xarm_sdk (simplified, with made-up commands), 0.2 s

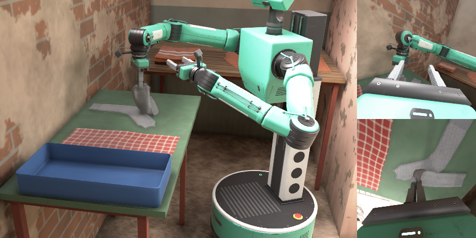R 684 -12 163, 0 0 -100, 14 -99 0, 4. L 556 132 298, 33 -93 13, -94 -33 0, 66. Base. Camera 990 1618 731, -26 -88 -41, -96 28 2
right.set_servo_cartesian([683.5, -11.9, 163.2, -179.9, -0.1, 7.9])
right.set_gripper_position(33)
left.set_servo_cartesian([556.1, 132.0, 297.8, 1.7, -82.2, 107.8])
left.set_gripper_position(511)
base.move(0.0, 0.0, 0.0)

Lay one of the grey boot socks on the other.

right.set_servo_cartesian([681.1, 9.7, 118.2, -179.9, -0.5, 7.9])
right.set_gripper_position(50)
left.set_servo_cartesian([555.9, 131.8, 297.7, 0.3, -82.2, 109.2])
base.move(-0.1, 0.0, 0.0)
